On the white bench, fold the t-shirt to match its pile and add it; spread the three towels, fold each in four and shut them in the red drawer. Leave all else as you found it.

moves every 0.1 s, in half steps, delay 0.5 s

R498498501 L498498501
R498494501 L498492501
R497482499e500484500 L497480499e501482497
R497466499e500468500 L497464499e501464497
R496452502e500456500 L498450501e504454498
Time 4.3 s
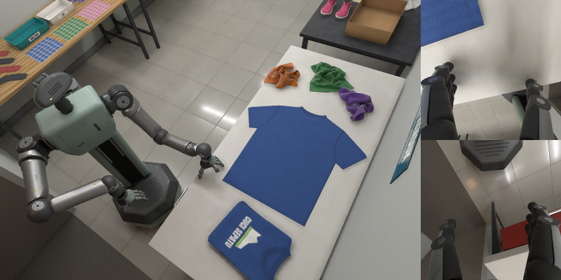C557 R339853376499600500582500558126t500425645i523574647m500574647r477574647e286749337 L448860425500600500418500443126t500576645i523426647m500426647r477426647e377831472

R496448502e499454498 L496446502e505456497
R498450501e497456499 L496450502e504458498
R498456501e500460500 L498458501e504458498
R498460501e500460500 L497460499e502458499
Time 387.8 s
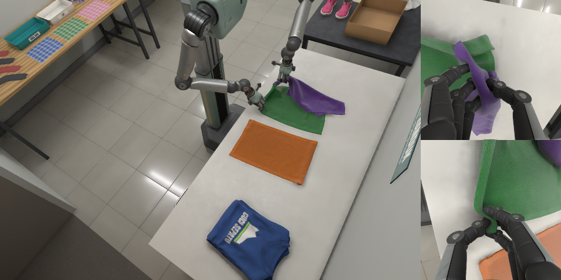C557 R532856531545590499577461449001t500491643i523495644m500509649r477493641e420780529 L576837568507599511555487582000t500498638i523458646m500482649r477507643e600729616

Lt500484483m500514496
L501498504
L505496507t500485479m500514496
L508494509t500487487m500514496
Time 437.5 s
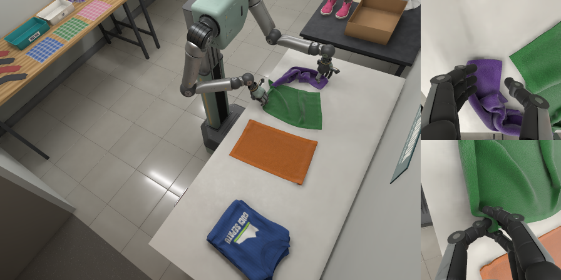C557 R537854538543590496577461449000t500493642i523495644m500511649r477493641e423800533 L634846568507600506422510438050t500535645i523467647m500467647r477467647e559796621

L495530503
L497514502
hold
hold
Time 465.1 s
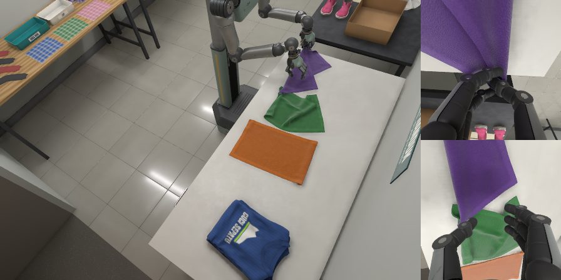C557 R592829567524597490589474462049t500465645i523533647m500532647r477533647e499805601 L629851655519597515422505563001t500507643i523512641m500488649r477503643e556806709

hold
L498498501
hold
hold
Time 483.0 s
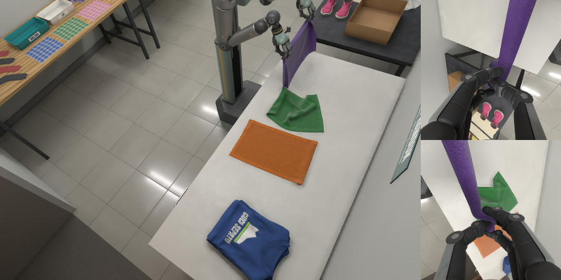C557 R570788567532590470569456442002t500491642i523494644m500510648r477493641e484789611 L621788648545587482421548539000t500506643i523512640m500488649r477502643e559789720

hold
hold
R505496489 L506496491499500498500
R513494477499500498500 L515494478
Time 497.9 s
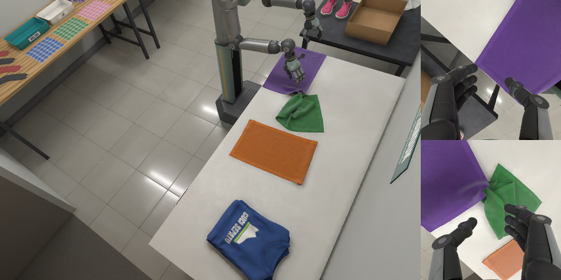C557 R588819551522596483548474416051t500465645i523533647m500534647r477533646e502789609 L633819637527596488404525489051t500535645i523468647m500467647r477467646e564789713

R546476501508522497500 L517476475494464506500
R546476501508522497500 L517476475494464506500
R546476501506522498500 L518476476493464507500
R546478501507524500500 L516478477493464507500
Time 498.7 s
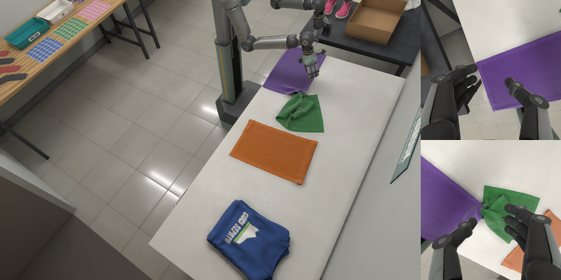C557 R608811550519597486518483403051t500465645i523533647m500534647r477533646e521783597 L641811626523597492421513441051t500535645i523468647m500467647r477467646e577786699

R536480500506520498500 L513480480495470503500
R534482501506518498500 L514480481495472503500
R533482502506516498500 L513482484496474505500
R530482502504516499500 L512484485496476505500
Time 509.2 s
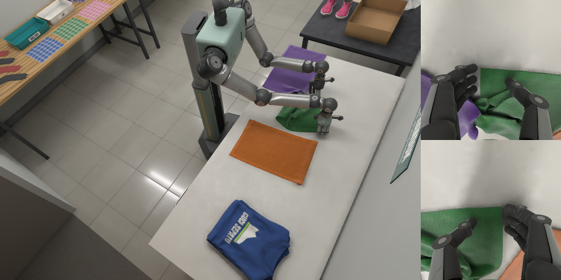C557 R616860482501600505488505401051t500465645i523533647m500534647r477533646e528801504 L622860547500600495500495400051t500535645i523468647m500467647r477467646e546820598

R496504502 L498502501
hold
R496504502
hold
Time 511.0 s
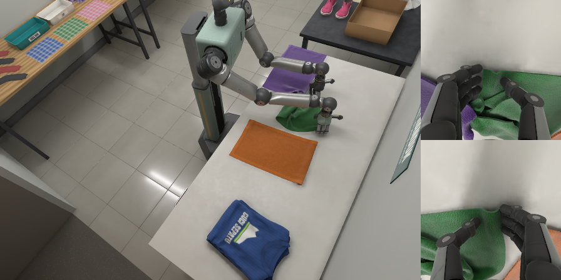C557 R616861485501600505488505401033t500475645i523523646m500525646r477525646e528802505 L622861544500600495500495400030t500524645i523478647m500477647r477477646e547819596

R497504508t500504500i500495500m500496500r500496500 L498504494t500494500i500505500m500506500r500505500
R496504506t500504500i500496500m500496500r500496500 L498502496t500494500i500505500m500506500r500505500
Ri500496500m500496500 Lt500494500i500506500m500506500r500505500
Rt500504500i500495500m500496500r500496500 L498504501t500494500i500506500m500507499r500505500
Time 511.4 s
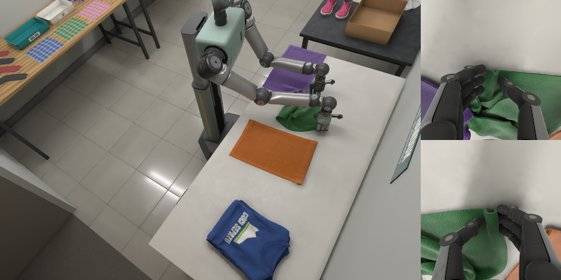C557 R617861486501600505488505401024t500479645i523518646m500521646r477521646e529802506 L622861543500600495500495400020t500519645i523483647m500482647r477482646e547818596

R496504502m500496500 Lt500499500i500506500m500508499r500505500
R496506502t500504500i500495500m500496500r500496500 L498504501t500499499i500506500m500509499r500506500
Ri500495500m500496500r500496500 Li500506500m500503499r500506500
Rt500499500i500495500m500496500 L498502501i500506499m500503498r500506499
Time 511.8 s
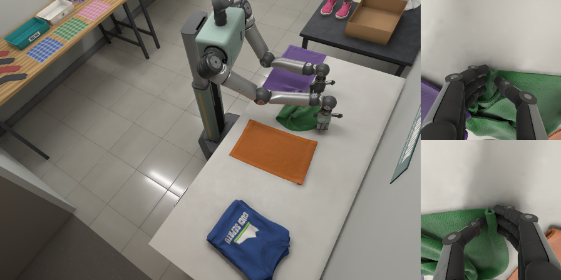C557 R617861487501600505488505401014t500484644i523513646m500516646r477516646e529802506 L622861542500600495500495400009t500514646i523489647m500487648r477488647e547818595

R496506500i500495500m500495500r500496500 Lr500507499
Ri500495500m500495500r500496500 Lt500494497m500507497r500503498
Ri500495500m500495500r500496500 Lt500485494i500506497m500512496r500506497
Rm500494500r500496500 Lt500477488i500510494m500517493r500510494
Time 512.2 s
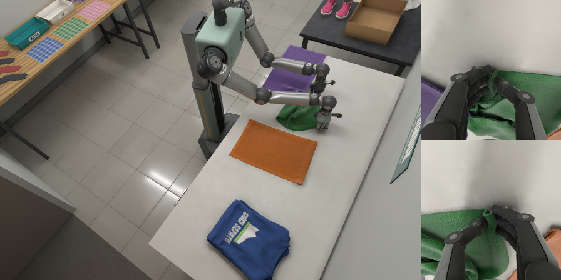C557 R617861488501600505488505401010t500486645i523508647m500513647r477512646e529802506 L622860542500600495500495400007t500514646i523496647m500489649r477493647e547818595

R494504502r500496500 Lt500477488i500511494m500517493r500510495
Rt500501500m500494499r500496500
Rt500501500m500493499r500495500 Li500504498m500518492
Rm500493499r500495500 Lm500519492
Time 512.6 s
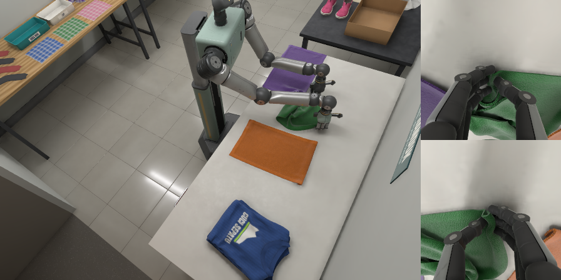C557 R617861487501600505488505401009t500484645i523503647m500511647r477508646e529802506 L622860542500600495500495400005t500512644i523500646m500489648r477498646e547818595

Rm500496499
R496506502t500511496i500495498m500494497r500496498 L499504503
Rt500520491i500490495m500489494r500493495
Rt500527487i500487493m500485493r500489494
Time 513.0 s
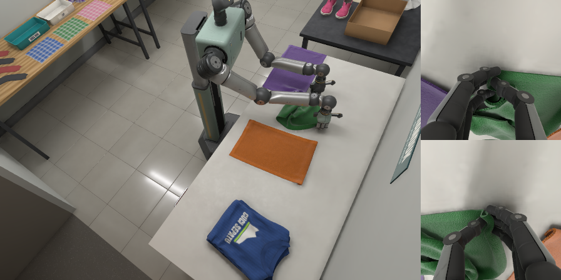C557 R617861487501600505488505401008t500482645i523501647m500509647r477505647e528802506 L622860542500600495500495400002t500508643i523509641m500488648r477504643e548818595

Rt500525488r500491495
Rt500522489i500495497r500494497
Rt500519490
hold
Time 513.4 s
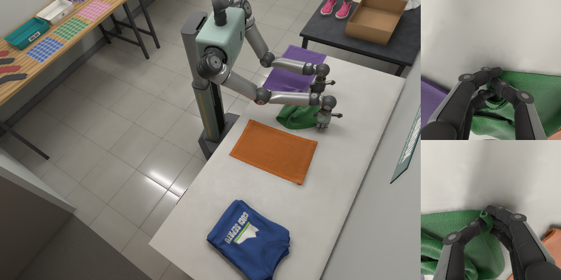C557 R617861487501600505488505401007t500483645i523498646m500508647r477500645e529802506 L622860542500600495500495400001t500507643i523510641m500488648r477504642e548818595

hold
R494494496498500496500 L497494503500500496500
R494482496497500493500 L497482503501502491500
R493472499496502491500t500517491 L494472502502502488500
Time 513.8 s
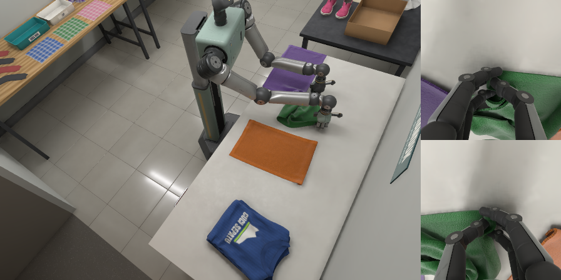C557 R617861488501600505488505401002t500489643i523489641m500510648r477494642e529802507 L622860542500600495500495400001t500507643i523510641m500488648r477505642e548818595

R494464500497502488500 L493466503502502488500
R494460500496500486500 L493464505503502486500
R494458500496500484500 L495460504502502484500
R493456499494502485500 L495456504502502484500
R493454499493502483500 L495454504504502483500
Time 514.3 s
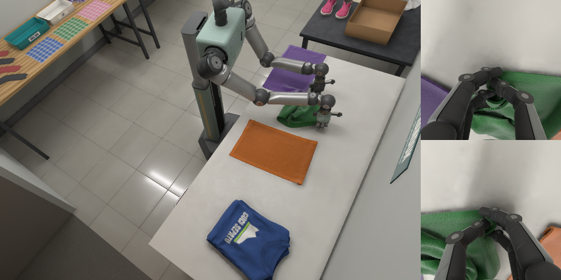C557 R617858488506600503488504401002t500491642i523489641m500510648r477494642e525805507 L622857542506600496499496400001t500507643i523510641m500488648r477505642e547819597

R491450499495500483500 L496452506503502481500
R491446499494502481500 L496450506502504480500
R489446500495504478500 L494448507500506478500
R487444499496504476500 L495444509499506477500
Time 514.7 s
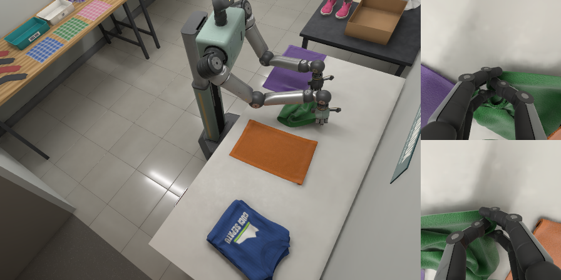C557 R616848488518598499488502401002t500491642i523489641m500510648r477494642e520811507 L621847542518598497496498400001t500507643i523510641m500488648r477505642e547820602

R485442500496506476500 L493444509498508475500
R483440501494506476500 L493442509496508476500
R481440501494506474500 L495442509496508476500
R483442501495506474500 L495442509498508475500
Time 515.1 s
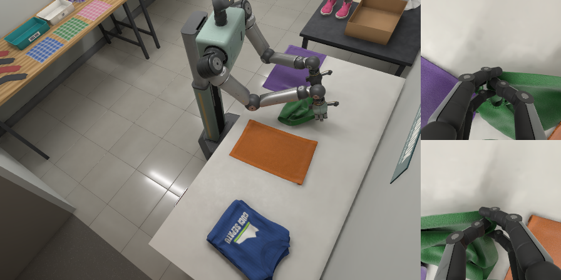C557 R615838489531595496487500401002t500491642i523489641m500510648r477494642e514815507 L621838543531595497494499400001t500507643i523510641m500488648r477505642e550821609

R483442501495506474500 L496442510498506475500e524490536
R481440501496506476500 L498442510498506475500
R483442501496506476500 L499442509496508476500
R485442500494508476500 L501442508496508476500
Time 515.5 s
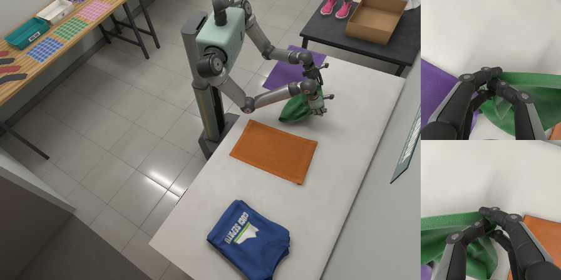C557 R612826490547588492484499401002t500491642i523489641m500510648r477494642e507820505 L620826544548587493487498401001t500507643i523510641m500488648r477506642e554820617

R485442500494508476500 L499444509497508477500
R485444500492508477500 L499446509495508478500
R487448499493508479500 L500450506494508481500
R487448499494510481500 L503450507496506480500
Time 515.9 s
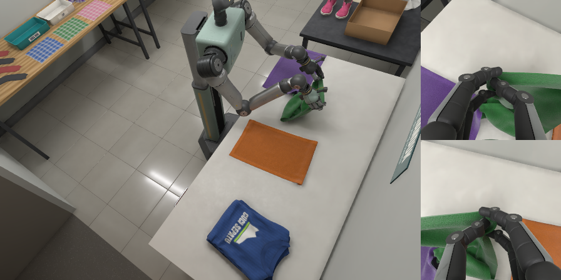C557 R609813491562577488480500402002t500491642i523489641m500510648r477493642e502823503 L619813545563577487482499402001t500507643i523510641m500489648r477506642e559817625

R488452498495508483500 L502452506496506480500
R488454498497508482500 L502454506495506483500
R489458500497506482500 L503460507496506484500
R488460498496506484500 L503462507498506486500
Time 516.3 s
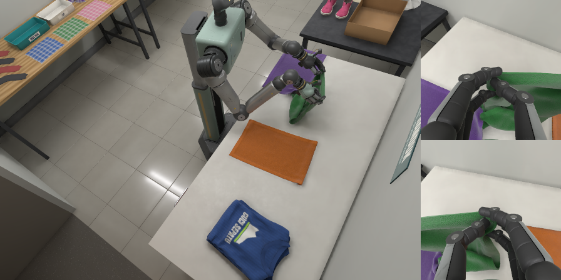C557 R606800492574564480475499403002t500491642i523489641m500510648r477493641e497822493 L619800546574564480475499403001t500507643i523510641m500489648r477506641e564813632

R490464498496506486500 L502466506496504486500
R492470497497506488500 L504470505497502488500
R495480498 L504482505500502494500
hold
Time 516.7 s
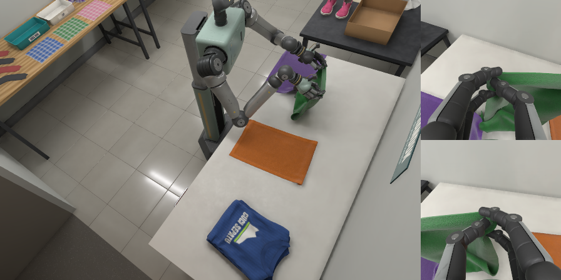C557 R604791493581553475471500404002t500491642i523489641m500510648r477493641e496817479 L620791546581553474470499405001t500507643i523510641m500489648r477506641e568808637

L500498506
hold
hold
hold
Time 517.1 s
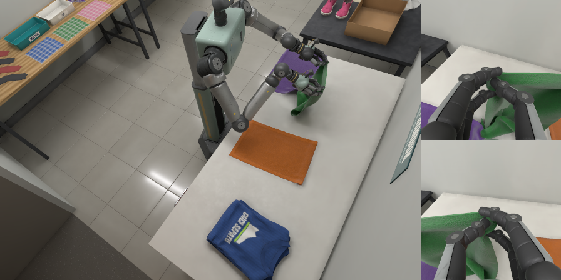C557 R603786493583548472468500405002t500491642i523489641m500510648r477493641e496810468 L620786546583547471467499406001t500507643i523510641m500489648r477507641e571805640

hold
hold
hold
hold
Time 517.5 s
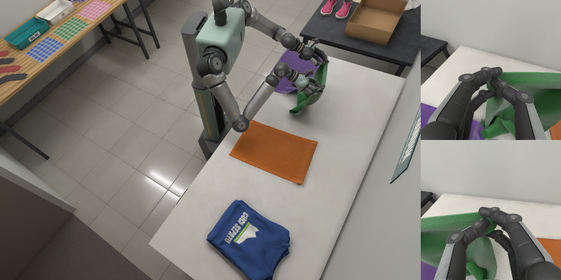C557 R603786493583548472468500405002t500491642i523489641m500510648r477493641e496810468 L620786546583547471467499406001t500507643i523510641m500489648r477507641e571805640

B497504497
B491514489
B482527478
B475538469
B471544465
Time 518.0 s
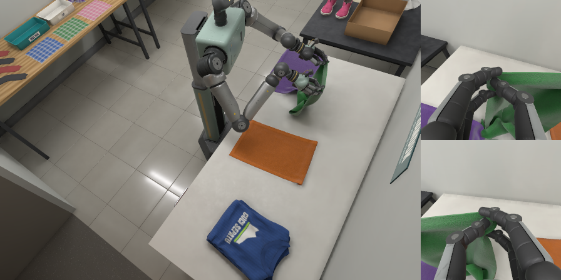C557 R603786493583548472468500405002t500491642i523489641m500510648r477493641e496810468 L620786546583547471467499406001t500507643i523510641m500489648r477507641e571805640

B470547463
L505500504 B473542466
B478535472
B485523482
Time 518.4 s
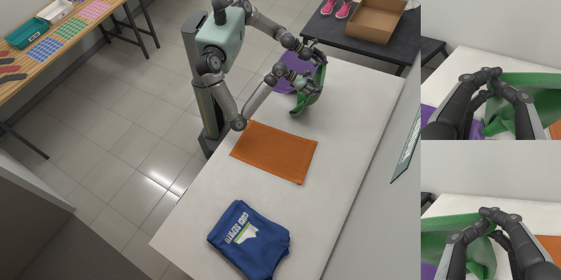C557 R597787495582548469464501407002t500491642i523489641m500510648r477493641e488810478 L617787547582548467463500407001t500507643i523510641m500489648r477507641e572805647

R498502485500502500500 B494510492
hold
hold
hold
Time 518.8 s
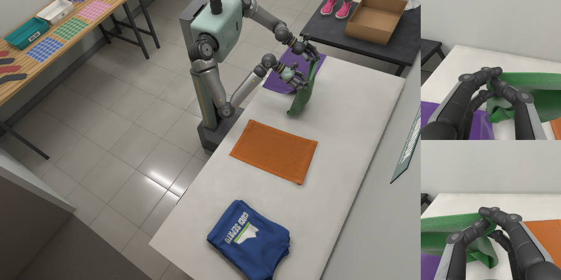C557 R583786508578548459454500411002t500491642i523489641m500510649r477493642e474811499 L609786557577547458452499412001t500507643i523510641m500489648r477507641e575805657

hold
hold
hold
hold
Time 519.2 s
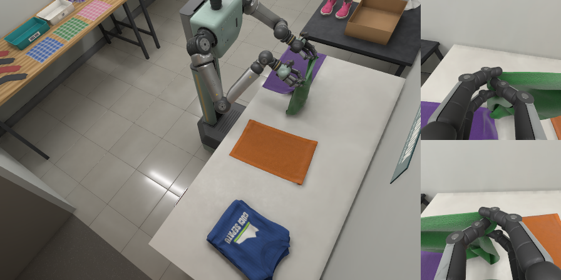C557 R582787508577548458452500412002t500491642i523489641m500510649r477493642e473811502 L609786557577547457451499413001t500507643i523510641m500489648r477507641e576805658

hold
R498498494
R497498502500500500500 L497498502500500500500
hold
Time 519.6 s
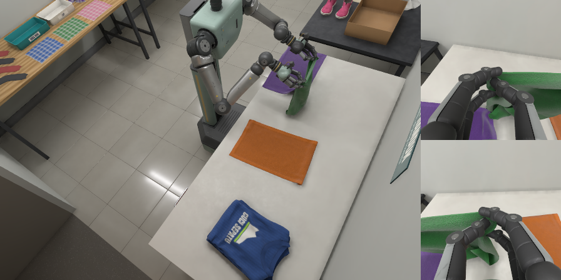C557 R582786508577548458452500412002t500491642i523489641m500510649r477493642e473810501 L608786557577547457451499413001t500507643i523510641m500489648r477507641e576805659

L499498503
hold
hold
hold
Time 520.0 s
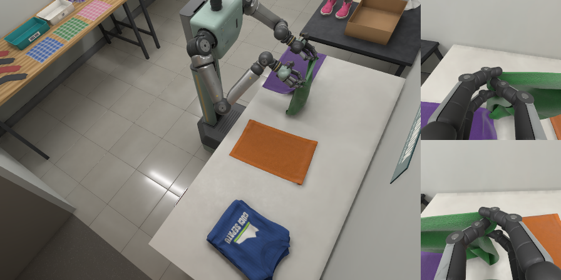C557 R582786508577548458453500412002t500491642i523489641m500510649r477493642e473810502 L608786557577547457451499413001t500507643i523510641m500489648r477507641e576805658

hold
hold
R498486497498502497500 L501486502498500497500
R497474495496502493500 L502476499497500492500
R494466494495504492500 L501468497496500491500
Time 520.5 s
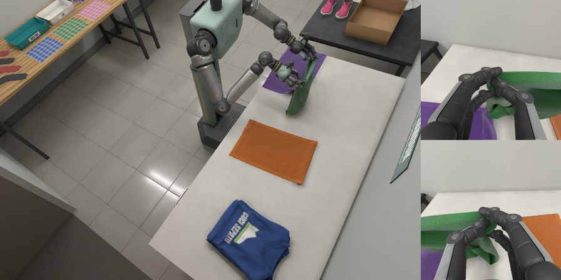C557 R582787509578548459453500412002t500491642i523489641m500511649r477493642e473810502 L608786557577547456451499413001t500507643i523510641m500489648r477507641e576805658

R494462494493504490500 L501462497496502491500
R494456494493504490500 L501456497493502490500
R492452495494504487500 L501454497492502488500
R493448497493504485500 L502450496493502485500
R494446494491504487500 L501446494493502485500
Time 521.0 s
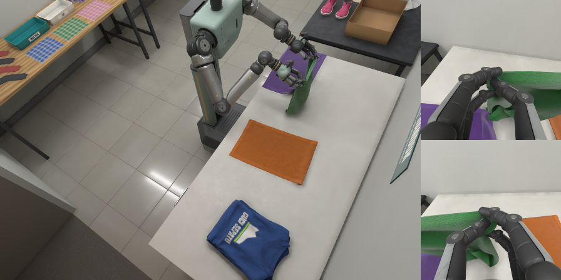C557 R581782508579544457452500412002t500491642i523489641m500511649r477493642e472806497 L608782556578543455451500413001t500507643i523510641m500489648r477507641e579802659

R494442494491504487500 L501444494493502485500
R492442495493504485500 L500444496491502487500t500482490
R492444495493504485500 L501442497491502487500
R492446495491504487500 L501444497491502487500
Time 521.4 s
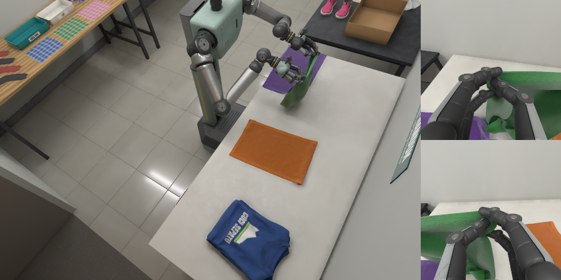C557 R580774508581536453450500413002t500491642i523489641m500511649r477493642e472794487 L608774555580536452449499414001t500507643i523510641m500489648r477507641e583796659

R495446496491504487500 L502446496491502487500i500501500
R495450496492504488500 L502450496492502488500
R495452496493504490500 L502454499493502490500
R496458498493502490500 L502460499493502490500
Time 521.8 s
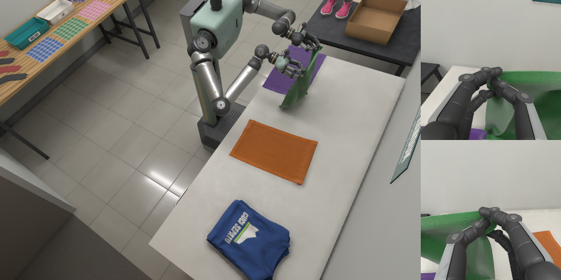C557 R579761506583523449448500415002t500491642i523489641m500511649r477493641e472780479 L608761553583523449447500415001t500507643i523510641m500489648r477507641e589787659

R496462498495502492500 L500462500493500490500
R495468496496502493500 L500468500496500493500
R496482498 L500480500
L501490502499500498500
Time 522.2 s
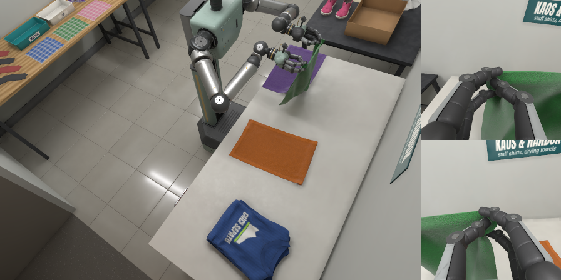C557 R579752506583514447446500416002t500491642i523489641m500511649r477493641e473768474 L608752552583514446446500416000t500507643i523510641m500489648r477507641e592779659

R499496498499502498500
hold
hold
hold
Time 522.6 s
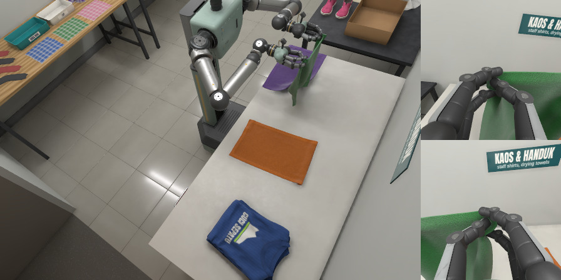C557 R578745505584508446446500416002t500491642i523489641m500511649r477493641e472762473 L608745551583508445445500416000t500507643i523511641m500489648r477507641e594774659

hold
hold
hold
hold
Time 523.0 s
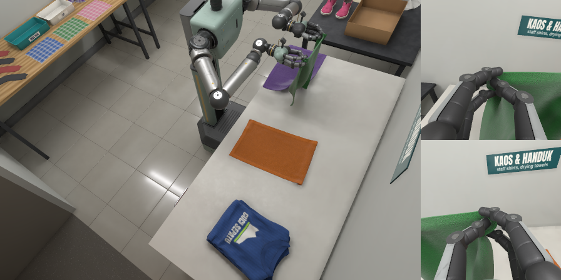C557 R578745506583507445445500416002t500491642i523489641m500511649r477493641e472761473 L608745551583507445445500417000t500507643i523511641m500489648r477507641e595773659

hold
hold
hold
hold
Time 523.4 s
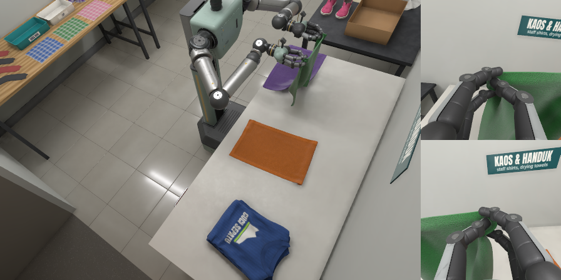C557 R578745505583507445445500416002t500491642i523489641m500511649r477493641e472761473 L608745551583507445445500417000t500507643i523511641m500489648r477507641e595773659

hold
hold
hold
hold
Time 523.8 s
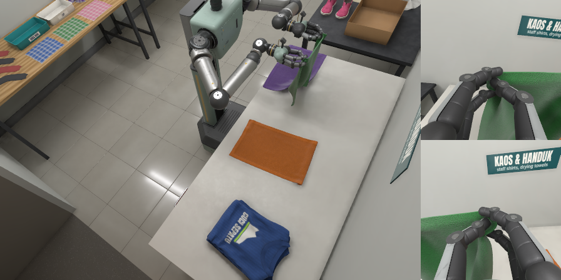C557 R578745506583507445445500416002t500491642i523489641m500511649r477493641e472761473 L608745551583507445445500417000t500507643i523511641m500489648r477507641e595773659

hold
hold
hold
hold
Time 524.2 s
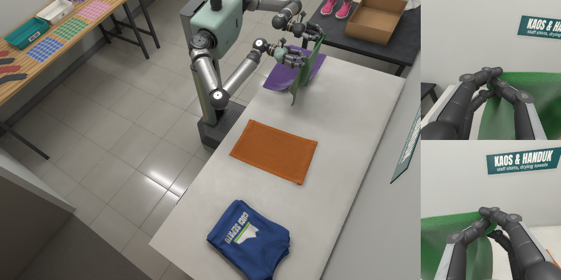C557 R578745506583507445445500416002t500491642i523489641m500511649r477493641e472761473 L608745551583507445445500417000t500507643i523511641m500489648r477507641e595773659

hold
hold
hold
hold
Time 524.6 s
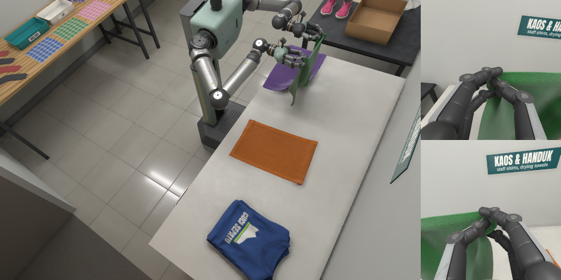C557 R578745506583507445445500416002t500491642i523489641m500511649r477493641e472761473 L608745551583507445445500417000t500507643i523511641m500489648r477507641e595773659

hold
hold
R496490493499500498500 L499490498501500497500
R495482489498500497500 L496482493500500496500e510470493
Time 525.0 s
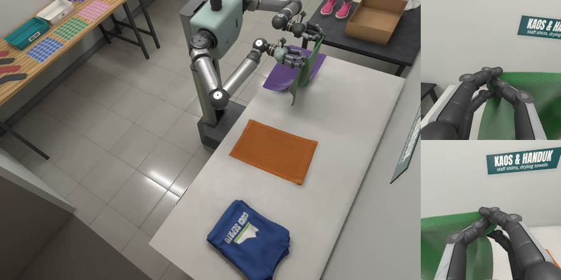C557 R578745506583507445445500416002t500491642i523489641m500511649r477493641e472761473 L608745551583507445445500417000t500507643i523511641m500489648r477507641e595773659

R492476484498502494500 L495474489497498495500e513456491
R490472480498502494500 L494472487497498495500e513452487
R489468479496502493500 L493470485496500493500
R489468479496502493500 L493468485496500493500
R489468479496500493500 L494468487496498493500e506462484
